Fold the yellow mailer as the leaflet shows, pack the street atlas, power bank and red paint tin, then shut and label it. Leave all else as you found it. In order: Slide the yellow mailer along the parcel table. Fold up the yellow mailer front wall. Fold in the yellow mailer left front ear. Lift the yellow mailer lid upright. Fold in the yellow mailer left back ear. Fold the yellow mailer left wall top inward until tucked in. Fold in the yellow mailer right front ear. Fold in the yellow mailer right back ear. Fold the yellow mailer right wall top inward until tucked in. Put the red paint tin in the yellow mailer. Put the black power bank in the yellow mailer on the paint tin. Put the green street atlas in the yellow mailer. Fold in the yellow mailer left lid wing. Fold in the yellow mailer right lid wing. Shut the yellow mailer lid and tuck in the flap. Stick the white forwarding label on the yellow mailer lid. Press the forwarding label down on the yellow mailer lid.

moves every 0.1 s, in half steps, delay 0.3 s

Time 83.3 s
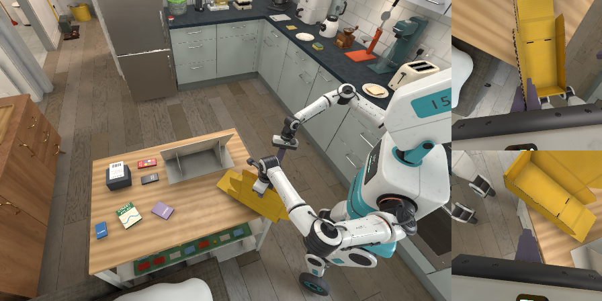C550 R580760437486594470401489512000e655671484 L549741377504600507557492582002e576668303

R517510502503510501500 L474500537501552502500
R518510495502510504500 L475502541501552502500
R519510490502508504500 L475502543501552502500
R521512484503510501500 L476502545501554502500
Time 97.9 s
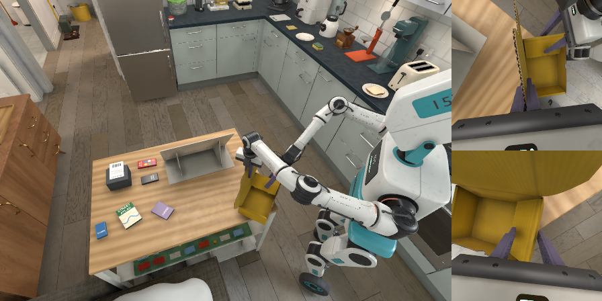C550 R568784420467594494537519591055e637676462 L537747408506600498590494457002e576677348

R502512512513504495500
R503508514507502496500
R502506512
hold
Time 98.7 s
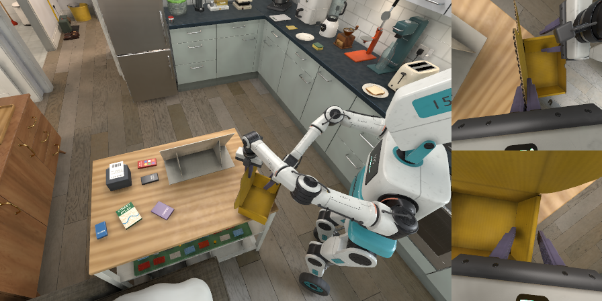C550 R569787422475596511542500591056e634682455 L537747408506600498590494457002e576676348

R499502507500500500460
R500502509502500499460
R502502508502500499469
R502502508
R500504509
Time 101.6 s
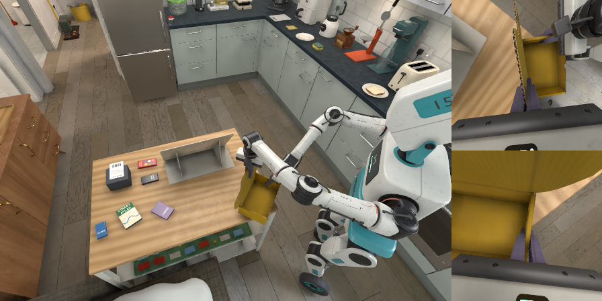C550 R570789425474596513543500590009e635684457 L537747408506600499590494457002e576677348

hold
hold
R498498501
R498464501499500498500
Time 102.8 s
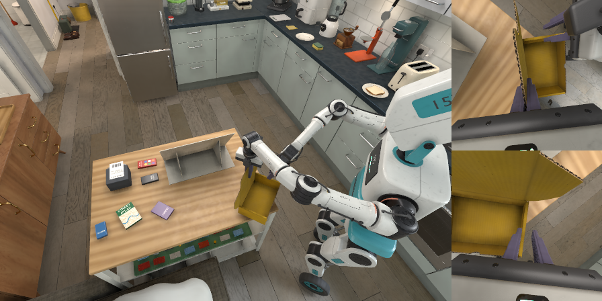C550 R571772427484597517544491589026e635675457 L537747408506600498590494457002e576677348

R500518504512502493500
R499522503509502495500
R498526501
R499526503502500499500
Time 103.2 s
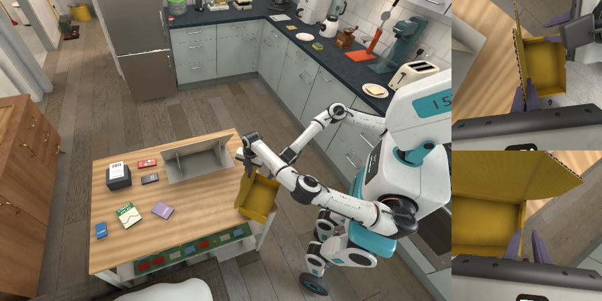C550 R572773427489596525545483588026e634676453 L537747408506600498590494457002e576677348

R499522503e501514502
R499508503495498503500e508508527
R499494503488498507500e517494548
R501490497489496513500
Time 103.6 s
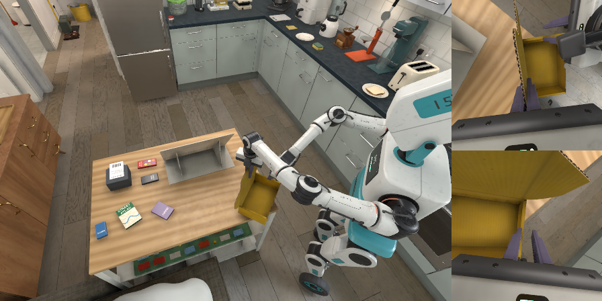C550 R572774427490596527545480587025e633678449 L537747408506600499590494457002e576677348

R500492491495496516500
R505500484496496522500
R506502481496496530500
R506506485497496524500
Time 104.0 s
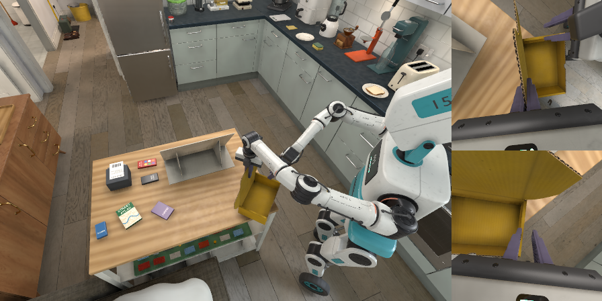C550 R572772427482596521544489589026e635677457 L537747408506600498590494457002e576677348

R501508493500496516500
R491520500505498518500
R485532506508500523500
R479544507508500523500
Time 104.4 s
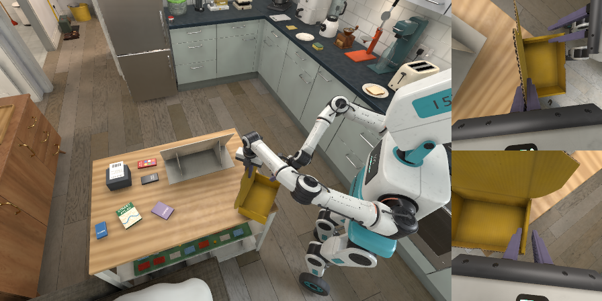C550 R573773423463591518542499591026e638672461 L537747408506600498590494457002e576677348

R470550512509500520500e490554490
R465554515508500514500e493568495
R466552516506500511500
R479534511
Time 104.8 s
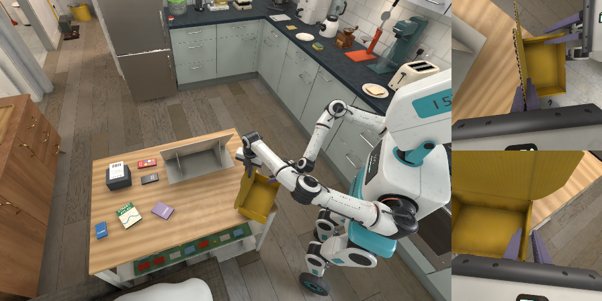C550 R570780424450583523542500591026e636676459 L537747408506600498590494457002e576677348

hold
R496502502
hold
R498504501500500500474 L502528499499500498540
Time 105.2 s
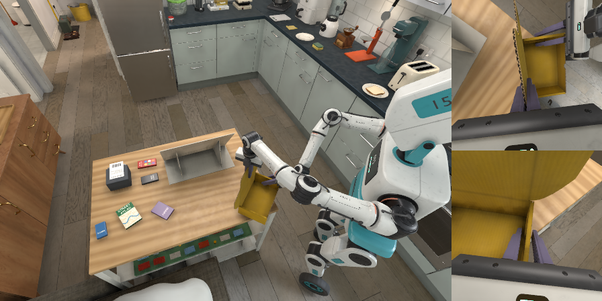C550 R565788427444579526543500590026e635688457 L537747408506600498590494457002e576677348

L502528499499500498540
L502528499499500498540
L502528499499500498540
R498500501 L498510501500498500527
hold
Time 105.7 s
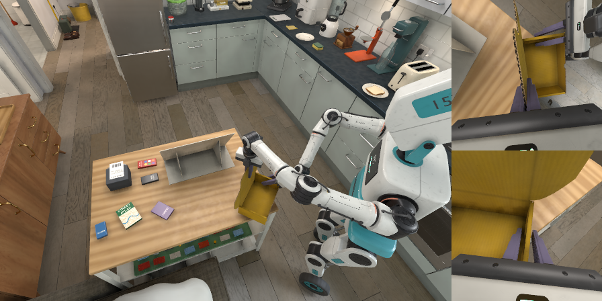C550 R565788427444579526543500590021e635688458 L537747408506600498590494457006e576677348

L500496500500500500500
L501490497
L503476496501500502500
L496450484513498500500
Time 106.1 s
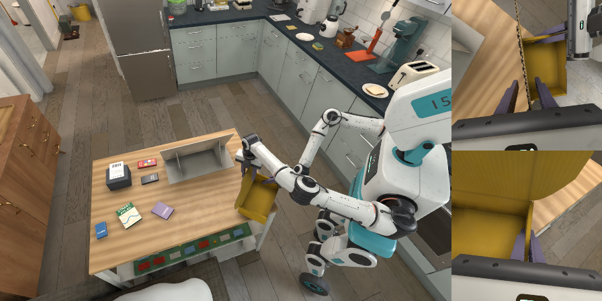C550 R564788427444579526543500591009e635688458 L537750408507600498590493458042e576678348

L484428470526498497500
L473422451530500497500
L471426438529500498500
L466442425523498501500
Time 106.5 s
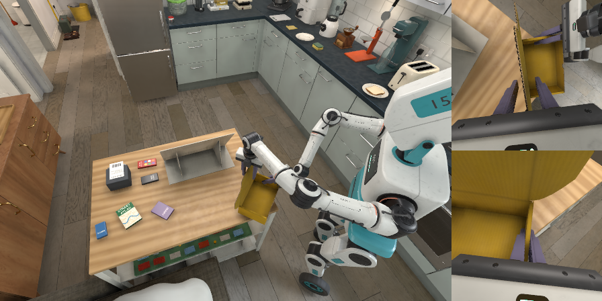C550 R564788427444579526542500591009e635688458 L536742405507600504591496458044e575675343

L464458413518498504500
L471468409512492505500
L486474415506482503500
L513482432499466498500
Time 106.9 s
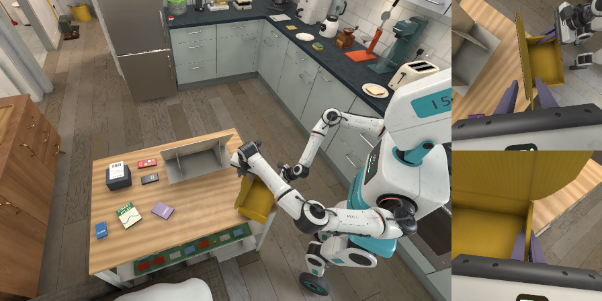C550 R564788427444579526543500591009e635688458 L529727391506597524591505458044e573671320

R500498500 L537488450494454494500
R500480500 L549494464492450493500
R503456501 L553496467489448492500e521484459
R516446505 L554496469490446490500
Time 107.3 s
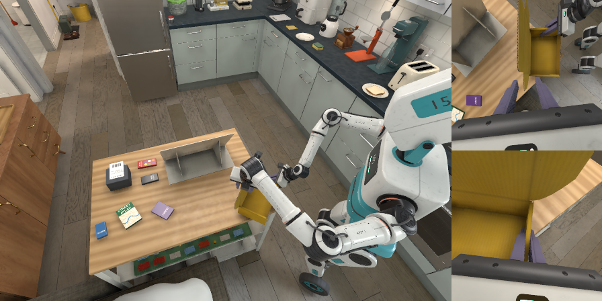C550 R564788427444579526543500590009e635688458 L529722374500596528597507477044e576670300

R538450511500504500500 L555496470490446490500
R565460519500506500500 L555498470491448491500
R587468526500506500500e526462543 L555496468491448491500
R597472527500506500500e528464544 L556496470490446490500
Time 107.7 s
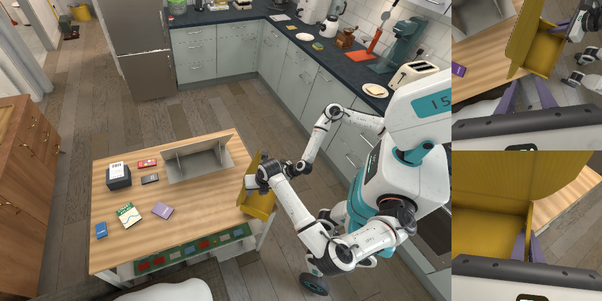C550 R567779428444579527543500590009e636682460 L540721367495598520599501516044e581668290

R592476527500508500500e526470536 L556496470490446490500
R561486519 L556496470491448491500
L556496470491448491500
L556496470491448491500
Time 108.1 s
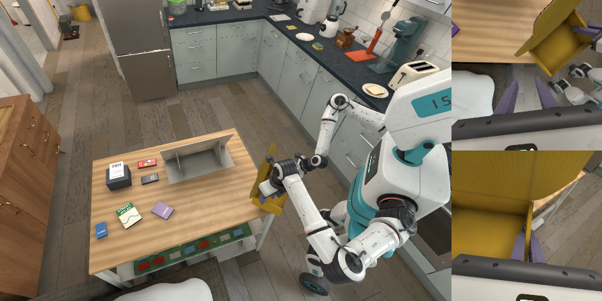C550 R586772433445579528546500589009e642674469 L553720360495599511584498554044e584666285

L553496471490450490500
L535496481492468493500
L512500493496488497500
hold
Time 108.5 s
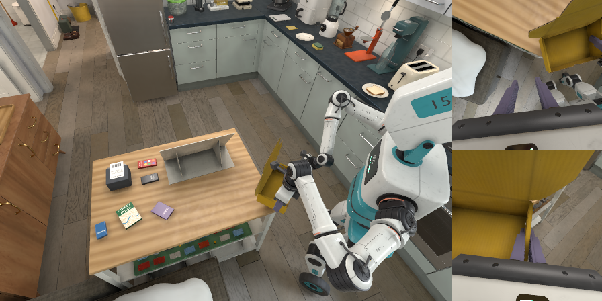C550 R591771435446579530548500588009e644672472 L565719353498600503557499582044e587666281

hold
hold
hold
R502498499 L502498499
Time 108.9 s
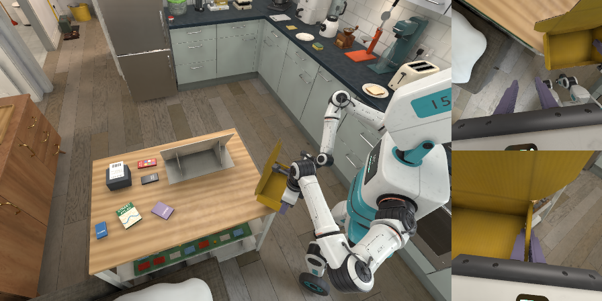C550 R591771435446579530548500588009e644672472 L568719351500600500548500588044e587666280

R504498500 L503498501
hold
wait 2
B501500498
B504500490
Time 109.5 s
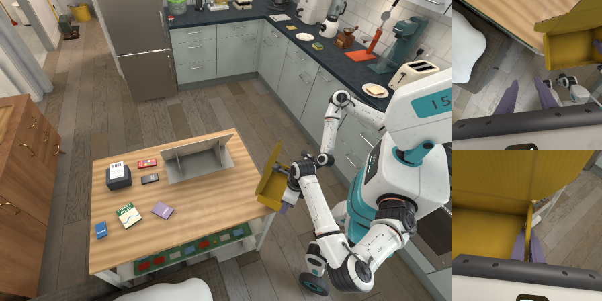C550 R592770435446579530548500588009e644672472 L568719352500600500548500588044e587665280

L500500500 B509500479
B515500467
B520499456
R501500502 L498500504 B524499447
